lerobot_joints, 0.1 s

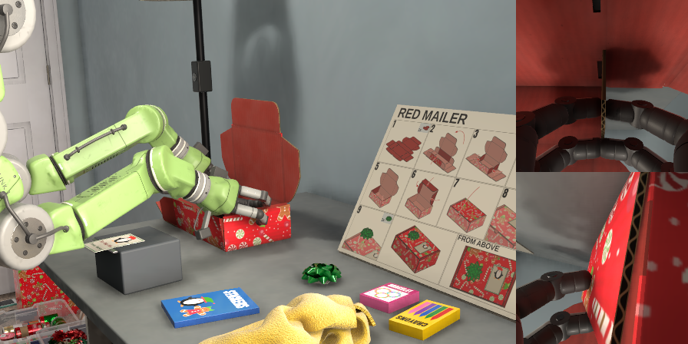R joints -23 -20 30 94 -8 -55 -65, 586 -62 817, 87 6 -49, -19 95 -23, 7, tips 19 -14 131, 18 9 128, -18 -1 127, -18 -12 127. L joints -6 -10 35 88 21 -81 -63, 619 153 813, 69 -3 -73, 4 100 0, 0, tips 18 7 131, 18 -6 132, -18 -6 129, -18 4 129. Torso joints 632. Base. Camera -95 -1250 1169, 49 85 -19, 86 -50 -5
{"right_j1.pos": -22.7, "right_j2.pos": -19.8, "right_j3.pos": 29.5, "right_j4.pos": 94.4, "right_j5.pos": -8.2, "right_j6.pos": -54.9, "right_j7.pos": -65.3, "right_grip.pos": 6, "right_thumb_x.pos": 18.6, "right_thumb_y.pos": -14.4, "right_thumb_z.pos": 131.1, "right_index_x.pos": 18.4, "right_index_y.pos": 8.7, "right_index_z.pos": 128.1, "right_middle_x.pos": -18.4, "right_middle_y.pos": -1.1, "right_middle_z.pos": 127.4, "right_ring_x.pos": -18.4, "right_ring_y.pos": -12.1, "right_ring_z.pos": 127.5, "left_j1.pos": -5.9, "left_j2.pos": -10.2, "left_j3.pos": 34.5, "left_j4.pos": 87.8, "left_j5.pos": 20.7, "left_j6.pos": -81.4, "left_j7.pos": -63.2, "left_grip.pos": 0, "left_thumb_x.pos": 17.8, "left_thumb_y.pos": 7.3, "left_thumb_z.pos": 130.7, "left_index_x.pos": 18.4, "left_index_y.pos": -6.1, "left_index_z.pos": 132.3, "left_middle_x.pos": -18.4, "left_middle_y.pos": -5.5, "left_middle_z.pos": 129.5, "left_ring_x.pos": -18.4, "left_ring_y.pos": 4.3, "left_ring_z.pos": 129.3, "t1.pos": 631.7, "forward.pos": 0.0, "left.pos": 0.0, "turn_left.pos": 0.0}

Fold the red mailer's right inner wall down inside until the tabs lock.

{"right_j1.pos": -22.2, "right_j2.pos": -19.5, "right_j3.pos": 29.5, "right_j4.pos": 93.8, "right_j5.pos": -6.8, "right_j6.pos": -54.4, "right_j7.pos": -66.6, "right_grip.pos": 7, "right_thumb_x.pos": 18.6, "right_thumb_y.pos": -15.4, "right_thumb_z.pos": 130.1, "right_index_x.pos": 18.4, "right_index_y.pos": 9.7, "right_index_z.pos": 127.1, "right_middle_x.pos": -18.4, "right_middle_y.pos": -0.1, "right_middle_z.pos": 126.4, "right_ring_x.pos": -18.4, "right_ring_y.pos": -13.1, "right_ring_z.pos": 126.5, "left_j1.pos": -6.4, "left_j2.pos": -9.5, "left_j3.pos": 34.5, "left_j4.pos": 86.7, "left_j5.pos": 20.2, "left_j6.pos": -82.3, "left_j7.pos": -62.0, "left_grip.pos": 0, "left_thumb_x.pos": 18.8, "left_thumb_y.pos": -6.7, "left_thumb_z.pos": 118.7, "left_index_x.pos": 17.4, "left_index_y.pos": 16.9, "left_index_z.pos": 111.3, "left_middle_x.pos": -18.4, "left_middle_y.pos": 16.5, "left_middle_z.pos": 114.5, "left_ring_x.pos": -18.4, "left_ring_y.pos": -16.7, "left_ring_z.pos": 114.2, "t1.pos": 631.6, "forward.pos": 0.1, "left.pos": 0.0, "turn_left.pos": 0.0}
